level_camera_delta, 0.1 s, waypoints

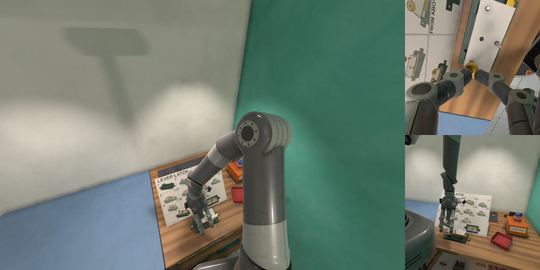R -33 794 389, 0 100 0, 60 0 -80, 2, tips 0 -13 176, 30 98 176, 0 13 178, -30 94 176. Base. Camera 905, 0 56 83, 100 0 0

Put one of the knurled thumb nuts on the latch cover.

R501522501500500500498t500514494m500478489 B500500500
